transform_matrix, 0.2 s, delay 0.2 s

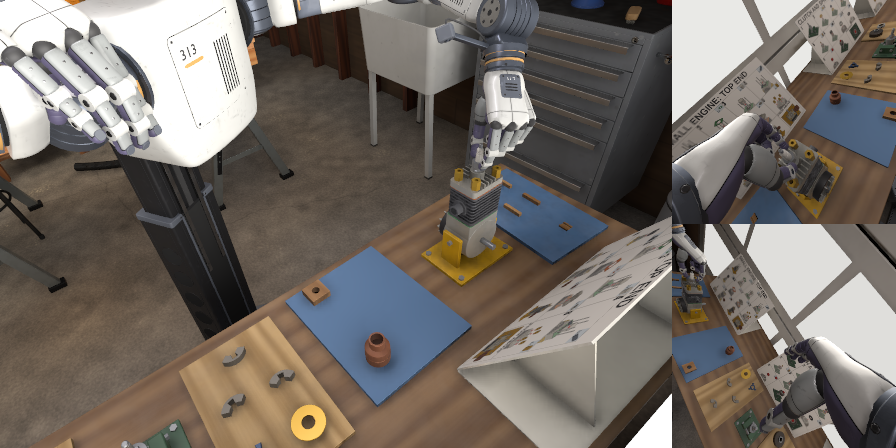R 291 -343 495, 0 0 -100, 100 0 0, 96, tips 15 -12 123, 21 106 124, 4 106 125, -13 107 122, -28 104 102. L 588 74 237, -18 -9 -98, -49 87 1, 12, tips 16 -28 124, 16 -66 125, 7 -44 67, -10 -42 58, -22 -40 54. Base. Camera 659 -577 668, -37 65 -67, 91 41 -10
right matrix: 0.001 1.000 0.002 0.291 1.000 -0.001 -0.001 -0.343 -0.001 0.002 -1.000 0.495; gripper: 0.096; thumb: 0.015 -0.012 0.123; index: 0.021 0.106 0.124; middle: 0.004 0.106 0.125; ring: -0.013 0.107 0.122; little: -0.028 0.104 0.102
left matrix: -0.853 -0.489 -0.184 0.588 -0.480 0.872 -0.094 0.074 0.207 0.009 -0.978 0.237; gripper: 0.012; thumb: 0.016 -0.028 0.124; index: 0.016 -0.066 0.125; middle: 0.007 -0.044 0.067; ring: -0.010 -0.042 0.058; little: -0.022 -0.040 0.054
base: 0.000 0.000 0.000

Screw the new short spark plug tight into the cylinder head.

right matrix: 0.001 1.000 0.002 0.292 1.000 -0.001 -0.001 -0.344 -0.001 0.002 -1.000 0.495
left matrix: -0.440 -0.893 -0.092 0.588 -0.875 0.449 -0.182 0.074 0.204 0.001 -0.979 0.237; gripper: 0.014; thumb: 0.016 -0.027 0.124; index: 0.015 -0.066 0.125; middle: 0.006 -0.044 0.071; ring: -0.010 -0.041 0.063; little: -0.022 -0.041 0.057
